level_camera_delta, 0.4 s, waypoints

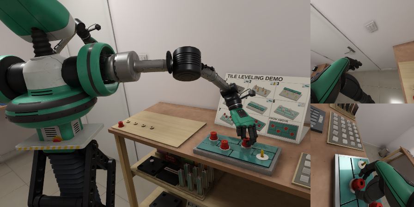R 327 494 805, 0 100 0, 23 0 -97, 35, tips 15 22 124, 24 72 126, 6 71 125, -10 41 63, -22 40 58. L -380 118 1343, 0 100 0, -18 0 -98, 96, tips 15 12 123, 21 -106 124, 4 -106 125, -13 -107 122, -28 -104 102. Base. Camera 1412, -4 33 94, 99 13 0

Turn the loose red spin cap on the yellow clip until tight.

R501500500501393499501t500499500i500500500m500500500r500500503l501500501 L500500500 B500500500
